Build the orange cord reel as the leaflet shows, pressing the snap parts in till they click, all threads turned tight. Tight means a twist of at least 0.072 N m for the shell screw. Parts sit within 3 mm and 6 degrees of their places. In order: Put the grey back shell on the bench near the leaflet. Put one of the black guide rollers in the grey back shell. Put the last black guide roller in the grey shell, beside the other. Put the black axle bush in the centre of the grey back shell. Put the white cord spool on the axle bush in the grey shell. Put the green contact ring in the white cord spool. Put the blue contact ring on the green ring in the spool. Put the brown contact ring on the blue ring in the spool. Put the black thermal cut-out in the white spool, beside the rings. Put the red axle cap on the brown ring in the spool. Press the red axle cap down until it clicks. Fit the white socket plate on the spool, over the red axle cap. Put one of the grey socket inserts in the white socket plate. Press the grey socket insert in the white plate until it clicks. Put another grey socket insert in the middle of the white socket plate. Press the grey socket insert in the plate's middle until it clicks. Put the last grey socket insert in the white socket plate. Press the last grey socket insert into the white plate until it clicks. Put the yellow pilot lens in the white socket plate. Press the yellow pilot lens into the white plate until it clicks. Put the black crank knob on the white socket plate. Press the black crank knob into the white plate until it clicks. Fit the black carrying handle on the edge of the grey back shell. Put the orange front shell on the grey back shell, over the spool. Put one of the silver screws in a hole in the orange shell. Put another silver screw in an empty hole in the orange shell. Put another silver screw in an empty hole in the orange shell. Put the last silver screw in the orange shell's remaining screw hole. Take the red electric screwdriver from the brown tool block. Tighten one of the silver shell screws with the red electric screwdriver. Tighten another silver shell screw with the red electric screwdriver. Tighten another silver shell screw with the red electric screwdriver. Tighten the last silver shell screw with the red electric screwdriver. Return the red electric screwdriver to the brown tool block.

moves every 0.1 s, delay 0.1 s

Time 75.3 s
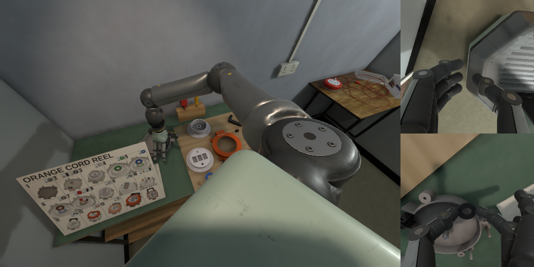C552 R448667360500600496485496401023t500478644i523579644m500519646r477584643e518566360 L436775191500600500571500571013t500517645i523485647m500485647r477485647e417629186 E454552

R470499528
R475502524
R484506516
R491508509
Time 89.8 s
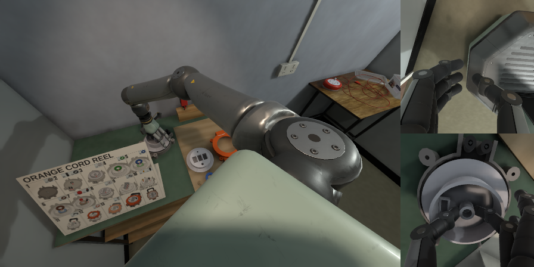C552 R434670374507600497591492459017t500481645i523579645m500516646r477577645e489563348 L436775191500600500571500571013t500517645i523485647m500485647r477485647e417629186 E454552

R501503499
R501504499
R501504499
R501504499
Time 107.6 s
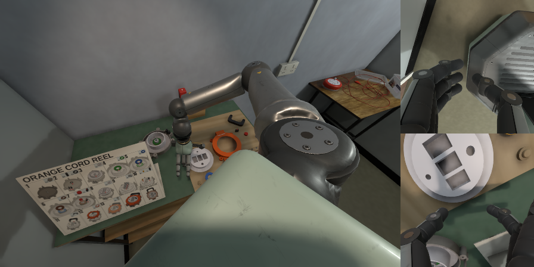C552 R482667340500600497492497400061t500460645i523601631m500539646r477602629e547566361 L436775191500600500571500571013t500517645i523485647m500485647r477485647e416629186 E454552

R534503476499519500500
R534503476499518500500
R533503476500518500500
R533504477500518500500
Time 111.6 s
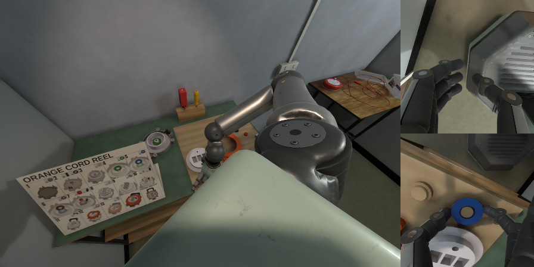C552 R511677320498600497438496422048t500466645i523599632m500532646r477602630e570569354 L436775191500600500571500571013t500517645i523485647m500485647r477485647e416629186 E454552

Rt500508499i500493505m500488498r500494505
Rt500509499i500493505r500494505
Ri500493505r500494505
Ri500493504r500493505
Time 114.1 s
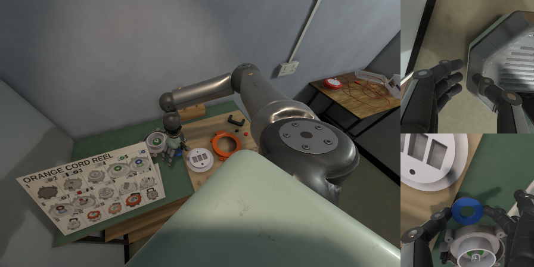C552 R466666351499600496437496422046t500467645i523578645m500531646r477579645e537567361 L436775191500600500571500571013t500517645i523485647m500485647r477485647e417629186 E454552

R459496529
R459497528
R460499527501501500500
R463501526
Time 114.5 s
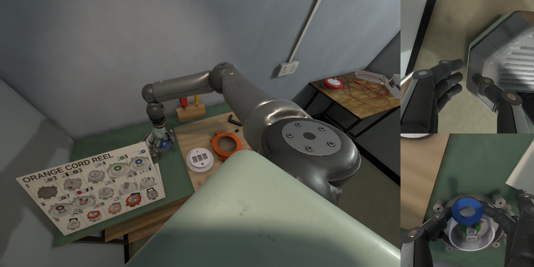C552 R448665364499600496437496422046t500467645i523578645m500531646r477579645e519566360 L436775191500600500571500571013t500517645i523485647m500485647r477485647e416629185 E454552

R468505523
R475509518
R485512511
R493513505
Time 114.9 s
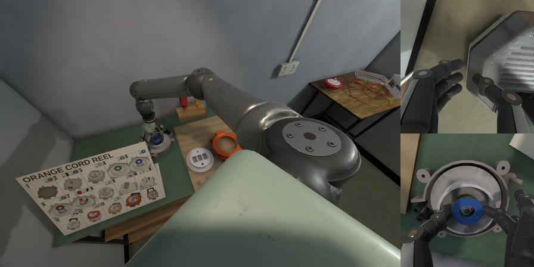C552 R435668373499600496437497423046t500467645i523578645m500531646r477579645e502567354 L436775191500600500571500571013t500517645i523485647m500485647r477485647e417629185 E454552

R499508502
R501502500
hold
hold
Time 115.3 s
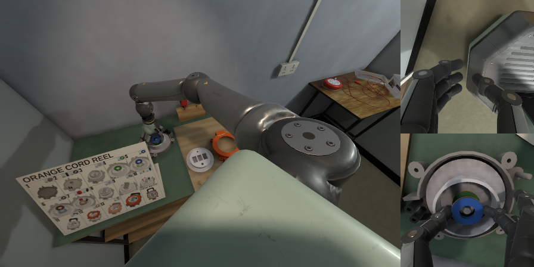C552 R434671374499600497437497423046t500467645i523578645m500531646r477579645e498570352 L436775191500600500571500571013t500517645i523485647m500485647r477485647e416629185 E454552

R501500499500500501500
R502501499500499501500
R502501499
R502502499
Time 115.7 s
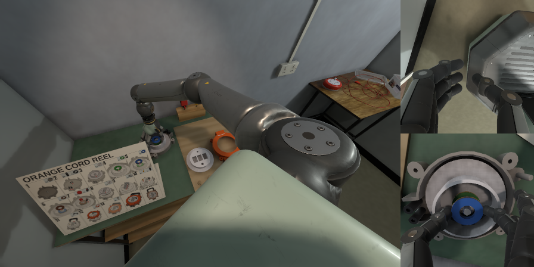C552 R434672374498600497437497422046t500467645i523578645m500531646r477579645e499570352 L436775191500600500571500571013t500517645i523485647m500485647r477485647e416629185 E454552

hold
R501500499
hold
hold
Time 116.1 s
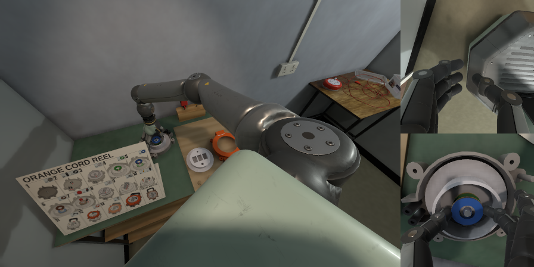C552 R434673374498600497437496422046t500467645i523578645m500531646r477578645e499570352 L436775191500600500571500571013t500517645i523485647m500485647r477485647e416629185 E454552

Rt500506499m500491498r500499500
Rt500502500m500497500
Rt500499500m500501500r500501500
Rr500501500
Rt500499500m500501500
Rt500499500m500501500
Rt500498500m500502500
hold
R501498499
R501495499t500498500
R501490499m500503500
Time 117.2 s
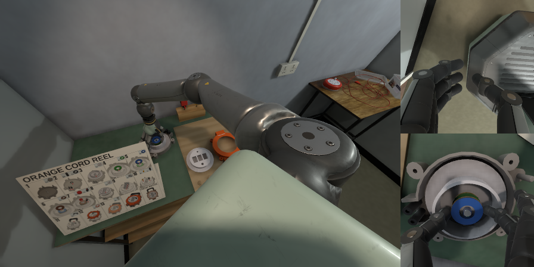C552 R434672374498600497437496422050t500465645i523578645m500533647r477579645e499570352 L436775191500600500571500571013t500517645i523485647m500485647r477485647e416629185 E454552

R501486499i500502499m500501500r500501499
R501485500i500513493r500512493
R501490499i500518489r500515491
R501496499i500518488r500516490
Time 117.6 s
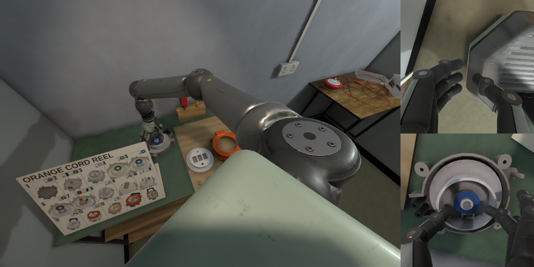C552 R434667374498600497437497422052t500464645i523584642m500534647r477584642e500568353 L436775191500600500571500571013t500517645i523485647m500485647r477485647e416629185 E454552

Ri500512491r500514490
Ri500508493
R502498499t500498500i500505496m500502500r500506495
R507492497t500495500m500505500r500503497
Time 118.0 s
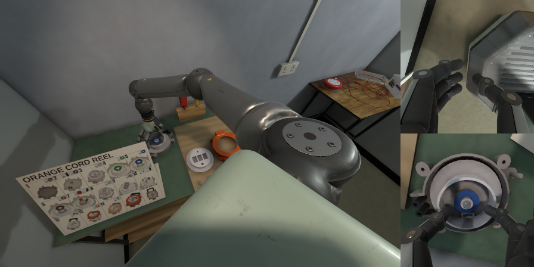C552 R434667374498600497437497422052t500464645i523600631m500534647r477600631e500567353 L436775191500600500571500571013t500517645i523485647m500485647r477485647e416629185 E454552

R513487494500499500500i500502499
R524489491499497500500e528491511
R534493487499495500500
R542497485500494500500r500501500
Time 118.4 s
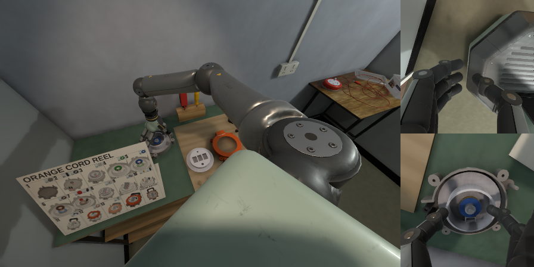C552 R442663371498600497440496420061t500460645i523603629m500539647r477602629e508565357 L436775191500600500571500571013t500517645i523485647m500485647r477485647e417629186 E454552

R546501483500494500500
R548502482499494500500
R548502481499494500500
R547502482500494500500
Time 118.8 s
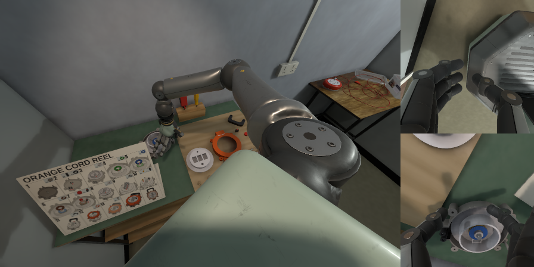C552 R462663364498600497447496415062t500459645i523602629m500539647r477603629e529564362 L436775191500600500571500571013t500517645i523485647m500485647r477485647e417629186 E454552

R547502482500494500500
R547502482499494499500e541496497
R547502482499494499500e540495495
R547502482500493500500e542495492
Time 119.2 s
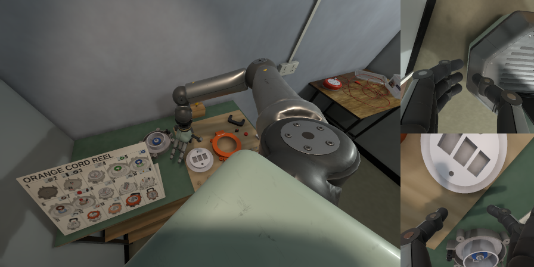C552 R482664356499600496456496410062t500459645i523602629m500539647r477603629e549564361 L436775191500600500571500571013t500517645i523485647m500485647r477485647e416629186 E454552

R548502481500493500500e542493490
R547502482500494500500e542495487
R547502482499494500500e543495484
R547501482500494500500e539492482
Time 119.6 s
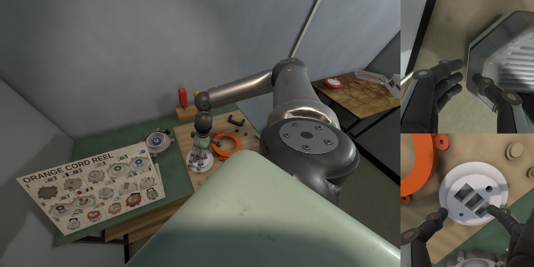C552 R503665348499600496465496406062t500459645i523602629m500539647r477603629e568561356 L436775191500600500571500571013t500517645i523485647m500485647r477485647e416629186 E454552

R547502482500494500500
R548502481500494500500
R547502482500494500500
R545502483500494500500
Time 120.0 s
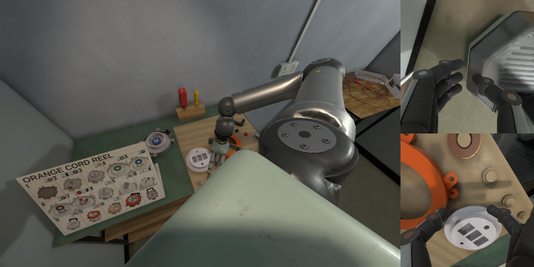C552 R524666341499600496474496404062t500459645i523602629m500539647r477603629e586557347 L436775191500600500571500571013t500517645i523485647m500485647r477485647e416629186 E454552

R543504483500494500500
R538507485500495499500
R529509489500496500500
R519511493500497500500
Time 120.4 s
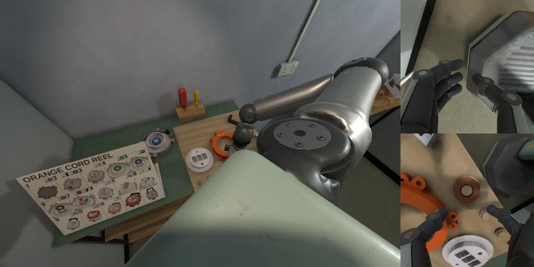C552 R541669334500600496482496402062t500459645i523602629m500539647r477603629e600551335 L435775192500600500571500571013t500517645i523485647m500485647r477485647e416629186 E454552

R511511496500498500500
R504507497
hold
hold
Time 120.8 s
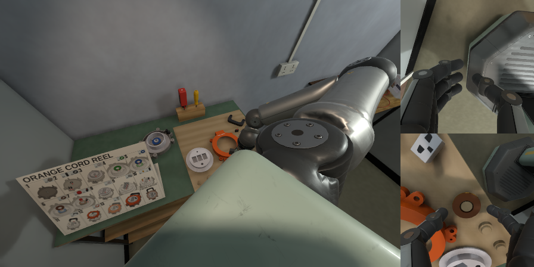C552 R546673333499600495485495401062t500459645i523602629m500539647r477603629e602550333 L435775191500600500571500571013t500517645i523485647m500485647r477485647e416629186 E454552

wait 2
R500504499501499500500
R500509499
R500510499
R500507499
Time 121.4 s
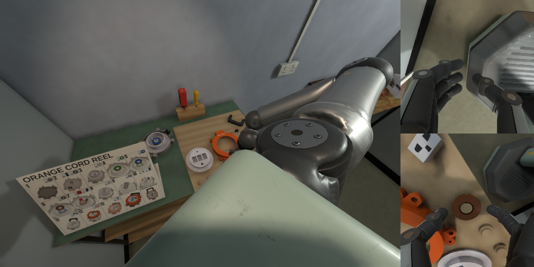C552 R545675333499600496485496401062t500459645i523602629m500539647r477603629e601551334 L435775192500600500571500571013t500517645i523485647m500485647r477485647e416629186 E454552

R500503499
hold
hold
R500500498t500502500m500498500
Rt500505500m500495500
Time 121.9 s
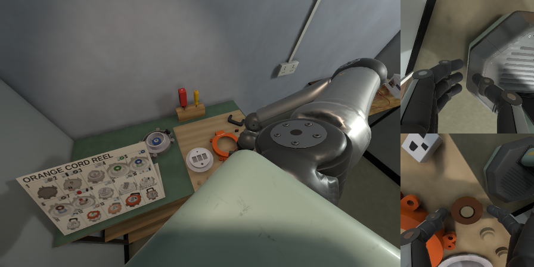C552 R545677333499600496485496401062t500459645i523602629m500539647r477603629e600552335 L435775191500600500571500571013t500517645i523485647m500485647r477485647e416629186 E454552

Rt500509500m500491500
Rt500511500m500489500
Rt500502500m500496500
Rt500505499i500498502m500492498r500497502
